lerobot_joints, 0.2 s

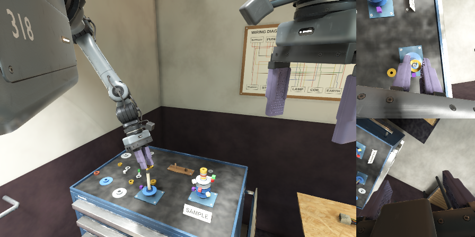R joints 147 6 -138 122 -30 31 -162, 387 -64 455, 0 0 -100, 0 -100 0, 94. L joints 52 95 -115 120 -13 -3 -144, 215 382 148, 22 -38 -90, -86 -51 0, 20. Torso joints 769. Base. Camera 149 -244 542, 28 90 -33, 95 -31 -3
{"right_j1.pos": 147.0, "right_j2.pos": 5.6, "right_j3.pos": -138.4, "right_j4.pos": 121.9, "right_j5.pos": -29.7, "right_j6.pos": 31.5, "right_j7.pos": -161.8, "right_grip.pos": 100, "left_j1.pos": 51.9, "left_j2.pos": 95.4, "left_j3.pos": -115.5, "left_j4.pos": 120.1, "left_j5.pos": -12.6, "left_j6.pos": -2.8, "left_j7.pos": -143.6, "left_grip.pos": 22, "t1.pos": 769.0, "forward.pos": 0.0, "left.pos": 0.0, "turn_left.pos": 0.0}

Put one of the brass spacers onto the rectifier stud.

{"right_j1.pos": 147.0, "right_j2.pos": 5.6, "right_j3.pos": -138.5, "right_j4.pos": 121.9, "right_j5.pos": -29.7, "right_j6.pos": 31.5, "right_j7.pos": -161.8, "right_grip.pos": 100, "left_j1.pos": 52.4, "left_j2.pos": 93.6, "left_j3.pos": -114.2, "left_j4.pos": 120.9, "left_j5.pos": -16.8, "left_j6.pos": -8.2, "left_j7.pos": -141.3, "left_grip.pos": 0, "t1.pos": 769.0, "forward.pos": 0.1, "left.pos": 0.1, "turn_left.pos": 0.0}
